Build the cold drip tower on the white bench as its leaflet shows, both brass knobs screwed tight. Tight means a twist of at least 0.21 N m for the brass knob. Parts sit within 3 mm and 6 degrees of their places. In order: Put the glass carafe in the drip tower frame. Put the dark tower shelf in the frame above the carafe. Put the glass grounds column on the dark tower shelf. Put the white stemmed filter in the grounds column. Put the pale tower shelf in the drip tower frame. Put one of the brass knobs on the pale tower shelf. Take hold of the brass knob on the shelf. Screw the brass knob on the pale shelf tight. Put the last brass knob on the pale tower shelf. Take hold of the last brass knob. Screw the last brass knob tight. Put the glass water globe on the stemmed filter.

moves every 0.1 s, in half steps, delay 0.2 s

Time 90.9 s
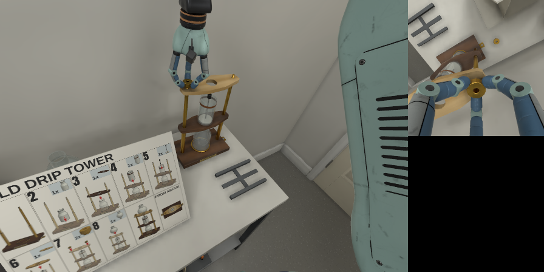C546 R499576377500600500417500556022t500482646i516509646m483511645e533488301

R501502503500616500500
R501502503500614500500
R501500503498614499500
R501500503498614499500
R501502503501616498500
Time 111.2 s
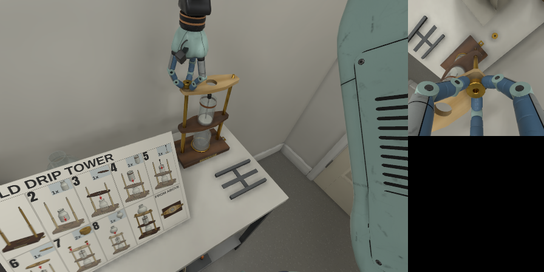C546 R499577377500600500432500574022t500481646i516509646m484511646e533488301

R502498501498618499500
R502500501500618500500m514487492
R502498501500616500500
R502498501500616500500
R503500499498618499500
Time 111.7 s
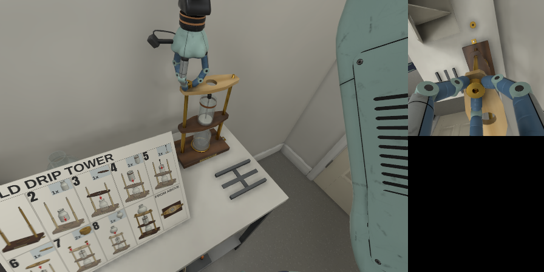C546 R499577377500600500535500594022t500481646i516508646m483510646e533488301

R503498499498616499500
R501498498500616500500
R501500498501618498500
R501500498500616500500
R501498498500618500500
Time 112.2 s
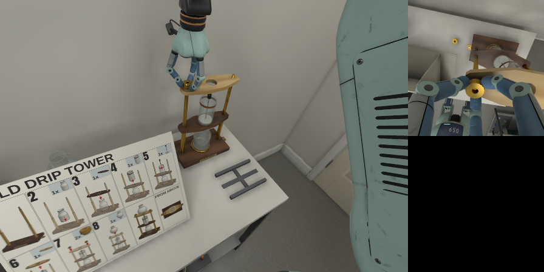C546 R499577378500600500599500511022t500480646i515509646m483510646e533488301

R501498498498616499500
R498500499498608499500t500513494i484494491m516489490
R498500499500568500500
hold
R498498499500504500500
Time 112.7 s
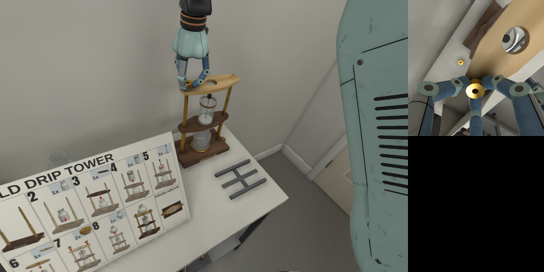C546 R500577377500600500560500420022t500481646i515509646m483510646e533488301

hold
hold
R500498500500494500500t500509496i488495494m512491493
R500498500500482500500t500503499i496498498m504497498
R498498499500446500500t500499500i501500500m499501500
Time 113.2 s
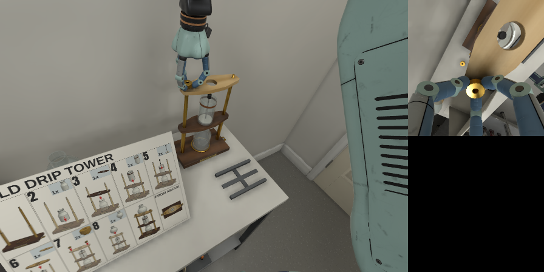C546 R500577377500600500556500417022t500481646i515509646m483510646e533488301

R498500499500410500500t500497500i503501500m498502500
R498500499502394501500t500496500i503502500m497502500
R500500500502392501500
R500500500500392500500t500499500
R500500500500392500500t500499500i503501500m499501500
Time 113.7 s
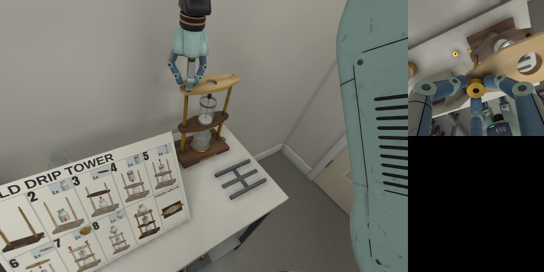C546 R499577377500600500596500473030t500477646i519511646m480512646e533488301

R500500500500390500500m499501500
R501500498500392500500t500498500
R500500500500390500500i502501500
R502500501499392502500
R502500501499390502500
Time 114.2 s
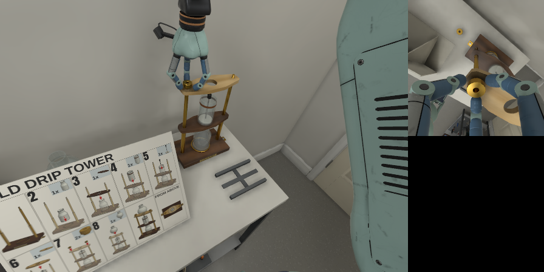C546 R499577377500600500573499569034t500475646i521512646m478513647e533488301

R500500500500390500500
R500500500500390500500
R500500500500390500500
R500500500500390500500
R500500500500390500500
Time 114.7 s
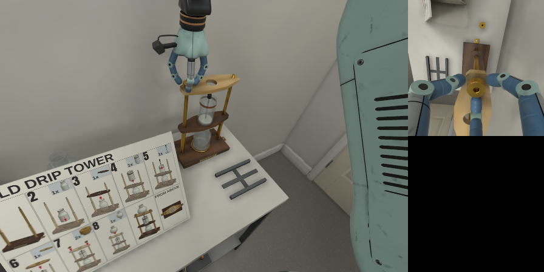C546 R500577377500600500477500597036t500474646i523513646m478513647e533488301

R500500500499392502500
R500500500499390502500
R500500500502392501500
R500500500502392501500
R500500500500392500500
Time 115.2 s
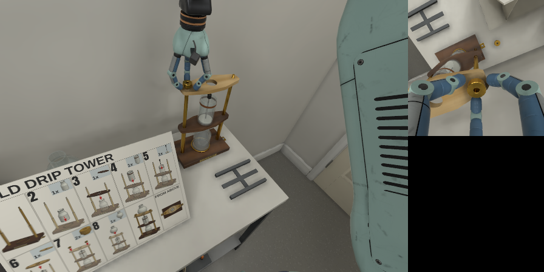C546 R500577377500600500404500529036t500474646i523513646m478513647e533488301

R500500500500390500500
R500500500500390500500
R500500500500388500500
R500500500502390501500
R500500500502398501500
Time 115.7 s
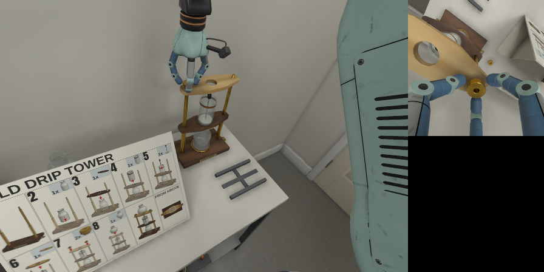C546 R500577377500600500426500433036t500474646i523513646m478513647e533488301

R500500500500436500500
R500500500500478500500
hold
hold
R500500500500504500500t500504500i496498500m505497500
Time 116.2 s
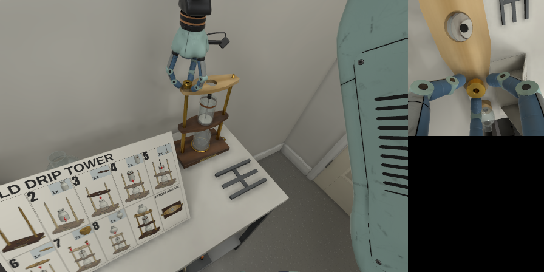C546 R499577377500600500477500403036t500474646i523513646m478513647e533488301

R500500500500506500500t500511500i490495500m509494500
R500500500500516500500t500511501i490494501
R500500500500530500500t500504498i493496497m508495496
R500502500498564499500t500512492i482490488m519488487
R500502500498598499500t500521485i472484478m529482477
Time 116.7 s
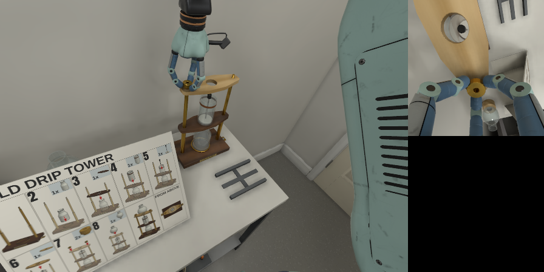C546 R499576377500600501468500405024t500481648i517510648m483511648e533488301

R500500500500614500500t500520488i475486482m526484481
R502498501500616500500t500522487i472485479m528482478
R502498501500616500500t500523487i470485478m529480477
R500498500500614500500
R500498500498616499500i469486478m528479477
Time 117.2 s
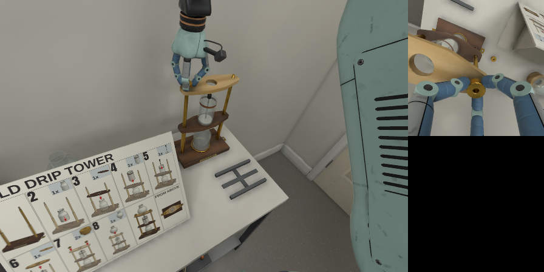C546 R499577377500600500404500471021t500481645i517508645m485511645e533488301

R502498501498618499500
R502498501501616498500
R500498500501616498500
R502498501500616500500i469487478m527478477
R502498501500616500500
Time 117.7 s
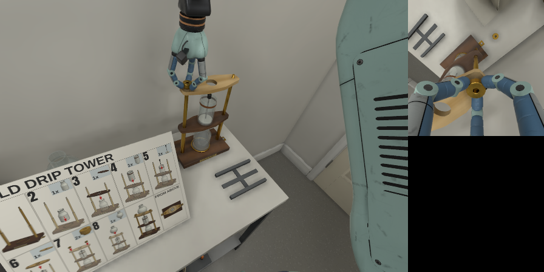C546 R499577377500600500430500572021t500481645i517508645m485511645e533488301

R502498501500616500500
R502498501500612500500
R502498501500602500500
R503498499500588500500
R501498498500570500500
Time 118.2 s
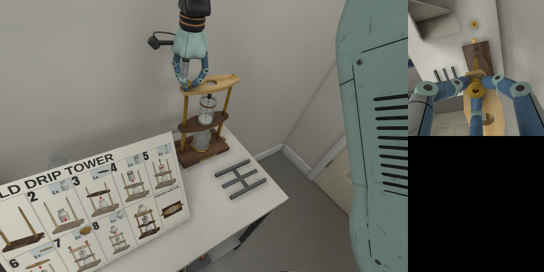C546 R499577377500600500530500595021t500481645i516508645m484510645e533488301

R500498500500556500500
R500498500500542500500
R501498498500534500500t500519490i475491484m522481483
R501498498500532500500t500517491i477492486m520481485
R500498500500530500500t500520490i473490483m523480482
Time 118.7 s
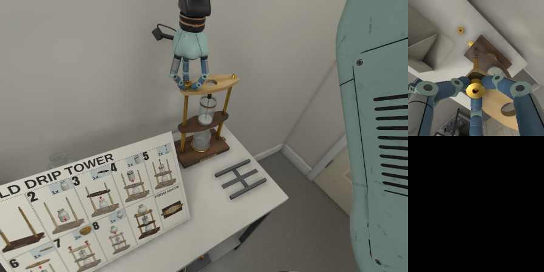C546 R499577377500600500576500565021t500481645i516508645m484510645e533488301

R500498500500528500500t500522487i471488479m526478478
R500498500500528500500t500524486i469487478m527477477
R500498500500522500500
R501496498500516500500
R501496498500512500500
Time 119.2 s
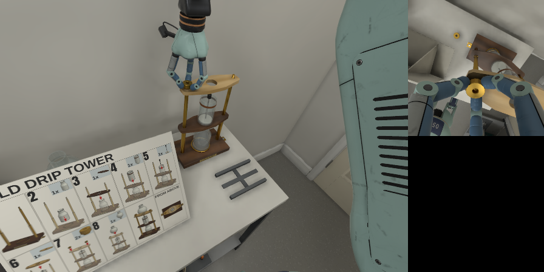C546 R499577377500600500591500542021t500481645i516508645m484510645e533488301

R500498500500510500500
R500498500500510500500
R500496500500512500500
R500498500500512500500i469489479m526476477
R501498498500510500500
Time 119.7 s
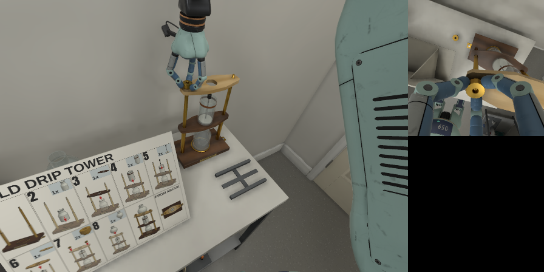C546 R499577377500600500595500533021t500481645i516507645m485510645e533489301

R501496498500510500500
R500498500500512500500
R500498500502512501500
R501500498500498500500
Ri468490479m526474477
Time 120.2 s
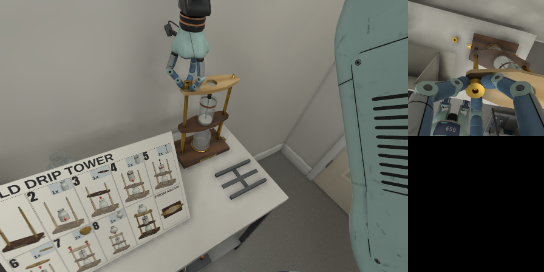C546 R499577377500600500597500524021t500481645i516507645m485510645e533489301

hold
hold
hold
R501498498500508500500
R501498498500516500500
R501500498500520500500i468491479m525474476
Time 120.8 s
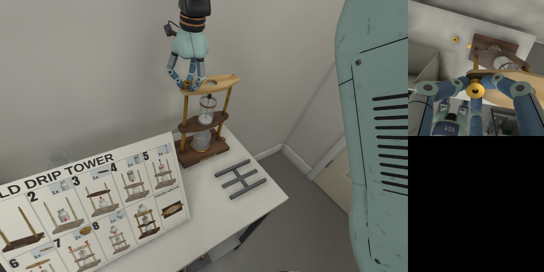C546 R499577377500600500597500525021t500481645i516508645m484510645e533489301

R500500500500518500500
R500498500500512500500
hold
hold
Ri468492480m525472476
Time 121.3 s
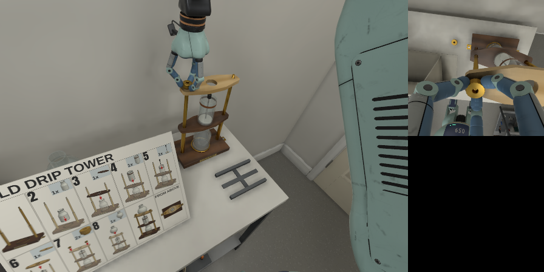C546 R499577377500600500599500513021t500481645i516507645m485510645e533489302

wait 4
R501496498t500513494i484494492m516485490
Rt500501500i500499500m501500500
R500494500t500498500i502501500m498501500
R500492500t500496500i503503500m496501500
R500484500t500493500i505505500m492503500
R498474499t500492500i506505500m492503500
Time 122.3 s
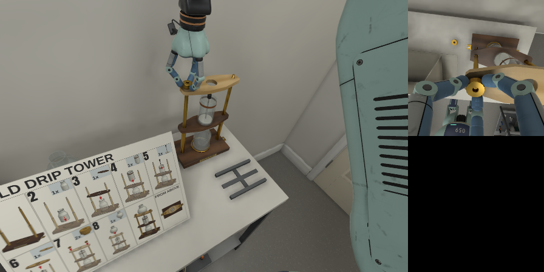C546 R500576377500600500599500513026t500478646i519508646m483512646e533488301

R489470494500496500500t500496501i505504501
R478474490500490500500
R456482481500478500500t500500501
R436494471500462500500
R429522467500448500500
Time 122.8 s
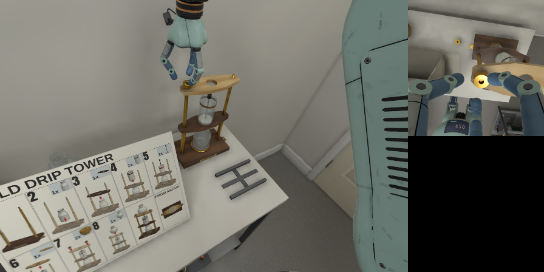C546 R496570376500600500598500518041t500472646i525514646m475515646e533487300

R433552468500436500500
R446580473499422502500
R457600477499410502500
R472606485499406502500
R481608488499402502500
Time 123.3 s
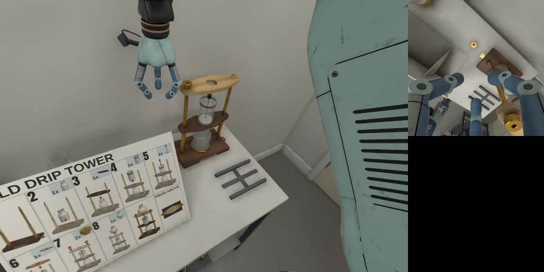C546 R479583368501600500570500571042t500471647i525514646m475515646e525490299

R488608493501404503500
R491612495501402503500
R496612499501402503500
R497614501502406501500
R499610502500418500500
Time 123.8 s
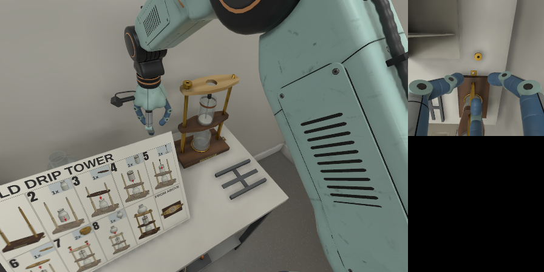C546 R475613365500600500486500599042t500471647i525514646m475515646e517501305

R499600504500430500500
R500586504501446503500
R500568504501464503500
R500544504502478501500
R501530503502488501500
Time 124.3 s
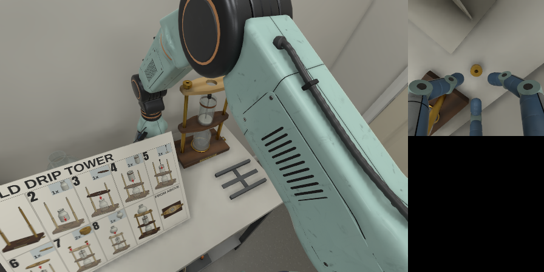C546 R474640366500600499428500569042t500471647i525514646m475515646e511517314

R499516502500494500500
R500504500
hold
hold
R501514503
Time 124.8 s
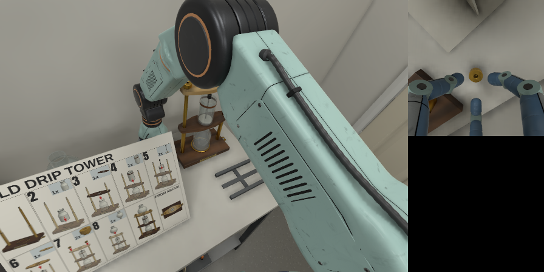C546 R474646366500600500422500563042t500471647i525514646m475515646e510522316

R500530504502500501500
R501540503
R500540500
R500534500
R500526500
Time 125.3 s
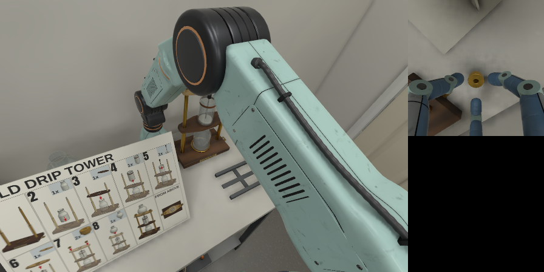C546 R474652367500600500422500563042t500471647i525514646m475515646e509526317

hold
R500504500
hold
hold
Rt500506500i495498500m504497500
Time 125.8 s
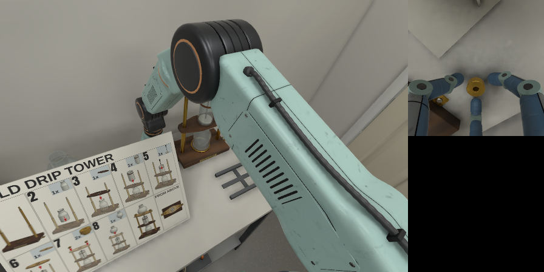C546 R475657367500600500422500563042t500471647i525514646m475515646e509530318

Rt500511500i490495500m509494500
Rt500508500m509495500
Rt500505500i496498500m504498500
Rt500500499
Rt500506498i494496497m506497498
Rt500511495i487492493m512493494
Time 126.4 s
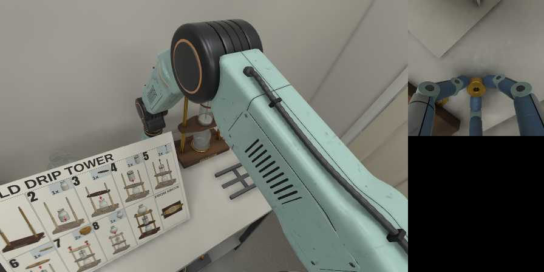C546 R474657367500600500422500563026t500480647i518510647m481511647e509530318

Rt500514494i483490491m517491491
Rm516491491
hold
Rm515491492
hold
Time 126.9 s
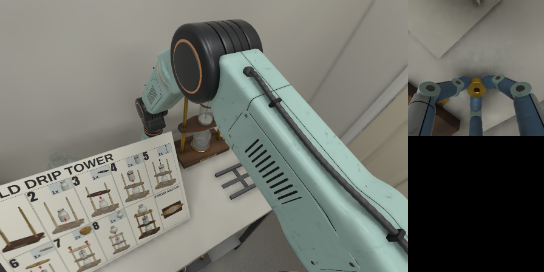C546 R474657367500600500422500563022t500482646i517509646m483510646e509530318

hold
R500486500
R500470500
R496456500
R489444502
R481418504498494499500
R477396504498488499500
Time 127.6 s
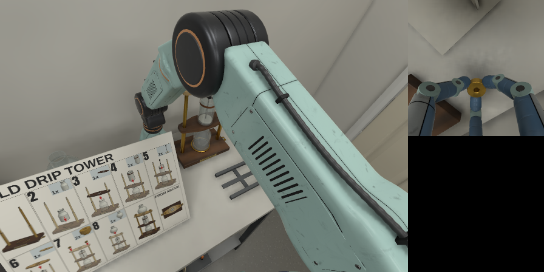C546 R474651367500600501422499563022t500482646i517509646m483510646e509526317

R481388506500476500500
R484386509500464500500
R489382513498454499500
R494380515498448499500
R504384517500442500500
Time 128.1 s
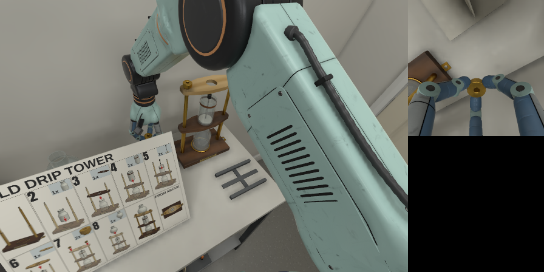C546 R469624369500600501412499548022t500482646i517509646m483510646e512512311

R514384520500438500500i483492491m515492492
R527386525500434500500
R540392530500432500500
R556400534500430500500
R567412536500430500500
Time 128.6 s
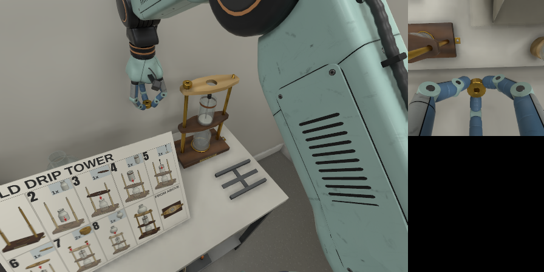C546 R471592374500600500400500494022t500482646i516510646m483510646e518501306

R582426538500430500500
R594438540501430498500
R601452543501430498500
R604468542500434500500
R609480539500438500500
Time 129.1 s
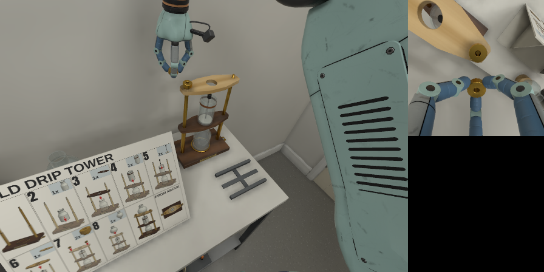C546 R492569384499600500425500434022t500482646i516510646m483510646e529494306

R612490538500442500500
R610502538501450498500
R602512535501456498500
R582520527500466500500
R563526520500476500500
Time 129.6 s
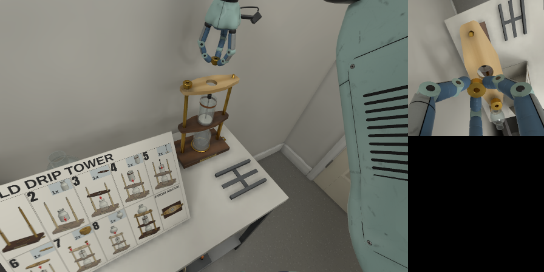C546 R522564395499600500471500404022t500482646i516510646m483510646e542494310

R536528512501486498500t500511495m516493492
R513524505
R504514501
hold
hold
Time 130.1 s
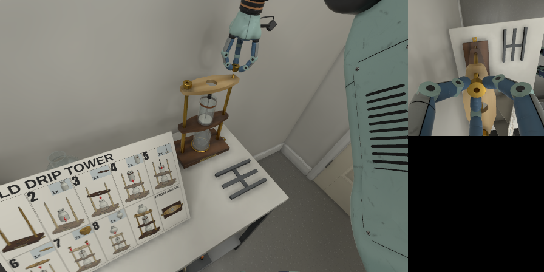C546 R536571399500600499491499400022t500482646i516510646m483510646e547496314

hold
hold
R498502499502500501500
R498506499
R500508500
R500510500
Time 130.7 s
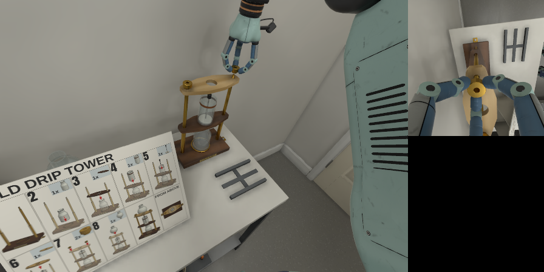C546 R536572399500600500491500400022t500482646i516510646m483510646e547496314

R500510500
R500508500
R500508500
R500508500
R500506500
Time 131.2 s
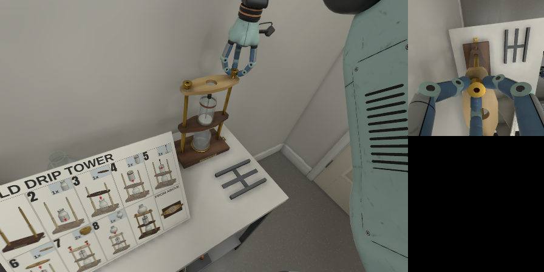C546 R536574399500600500491500400022t500482646i516510646m483510646e547496314

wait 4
R500502500
hold
hold
R500502500500532500500t500512495i482491491m516491492
R500502500500568500500
R500502500498592499500i481491490m517491491
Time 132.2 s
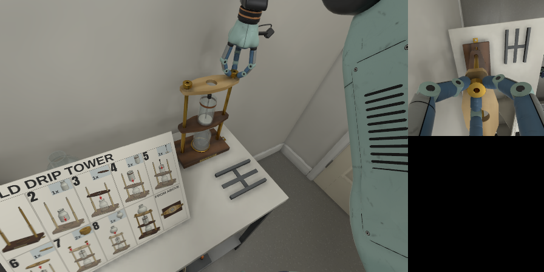C546 R536575399500600500488500401022t500482646i517510646m483510646e547496314

R500502500498608499500
R500502500500612500500
R501502498500614500500
R501502498498612499500
R500502500498614499500
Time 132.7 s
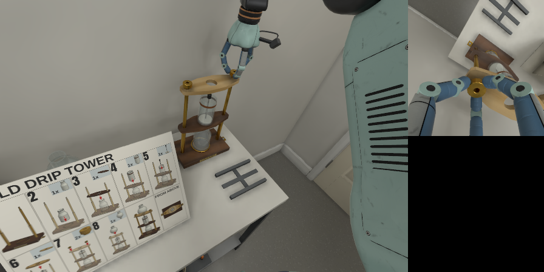C546 R536575399500600501413500451022t500482646i517509646m483510646e547496314

R500502500498614499500
R501502498500614500500
R500502500500612500500
R500502500498614499500
R498502499498614499500t500512494i481492490
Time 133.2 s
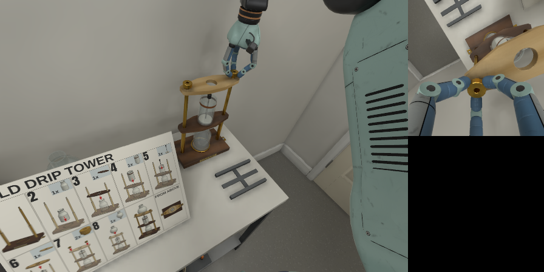C546 R536575399500600500416500554022t500482646i517510646m483510646e547496314

R498502499500614500500
R500502500500614500500
R500502500500612500500
R500502500500614500500
R500502500500614500500
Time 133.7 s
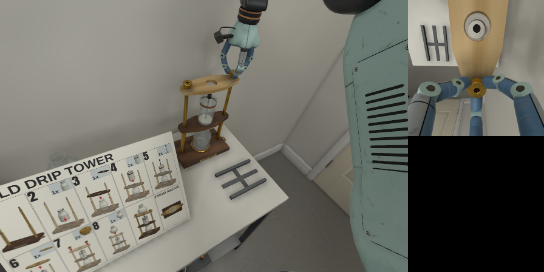C546 R536576399500600500507500600022t500483646i517510646m483510646e547496314

R500502500499614502500
R500502500499612502500
R500502500498612499500
R500502500498614499500
R500502500498614499500
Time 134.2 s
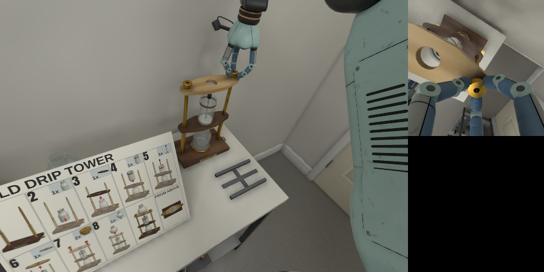C546 R536576399499600501591501541022t500482646i517510646m483510646e547496314

R500502500500616500500
R500502500500614500500i481493490m516490491
R500502500500614500500
R502502501498614499500
R500502500498604499500
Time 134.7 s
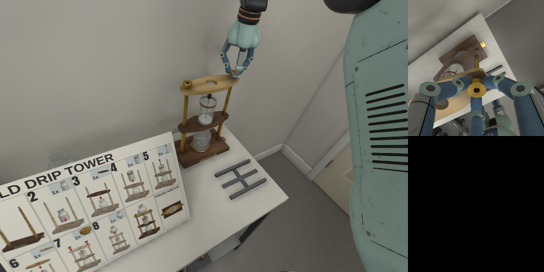C546 R536576399500600501579501439022t500482646i517510646m483510646e547496314

R500502500500564500500
R500502500500522500500
hold
R500502500500500500500
R500500500
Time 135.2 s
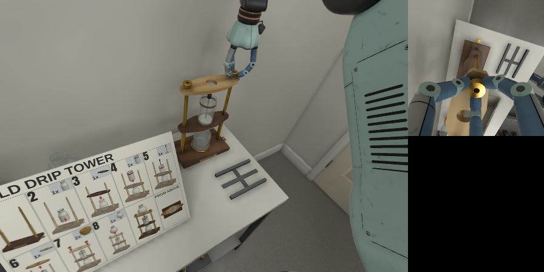C546 R536576399500600501529501404022t500482646i516510646m483510646e547496314

hold
hold
hold
R500500500
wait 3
Rt500511495i483492491m517492491
R500502500500496500500t500505498i491496496m508496496
R498502499500482500500t500499500i500500501m500500501
R498502499500442500500t500498500i502501500m498501500
R498502499500404500500t500496500i504502500m497502500
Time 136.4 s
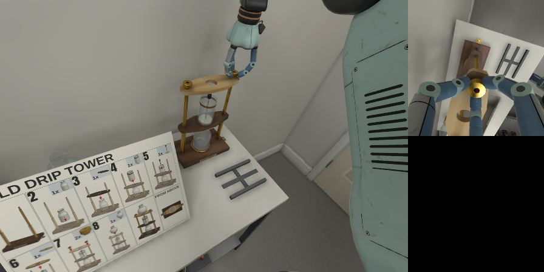C546 R536576399500600501531501405022t500482646i516510646m482510646e547496314

R498502499500386500500m497502499
R501500498502382501500t500497500
R501498498502382501500t500497500i502501500m499501500
R501498498500384500500t500497500i502500500
R500500500500382500500m499501501
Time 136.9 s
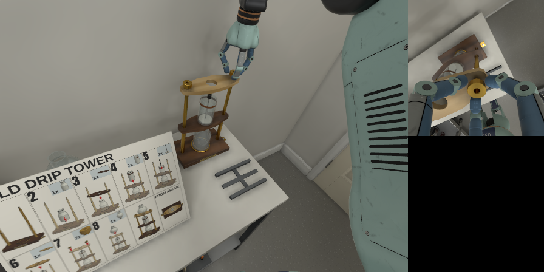C546 R536576399500600501592500461031t500477646i520513646m479512646e547496314

R500500500500382500500
R502500501500382500500
R502500501500382500500
R500500500500382500500
R500500500500382500500
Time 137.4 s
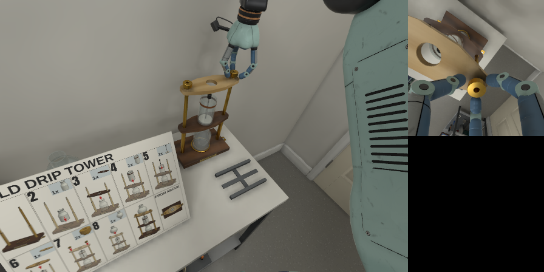C546 R536576399500600500575500566035t500474646i522513646m477513646e547496314

R500500500502382501500
R500500500502384501500
R500498500500382500500
R500500500500382500500
R500500500500380500500
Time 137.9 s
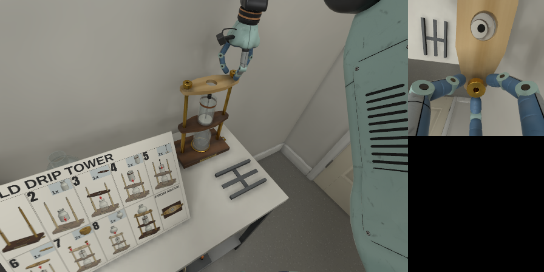C546 R536576399500600501474499597035t500474646i522513646m477513646e547496314

R500500500500382500500
R500500500500382500500
R500500500502380501500
R500498500502384501500
R500498500500382500500
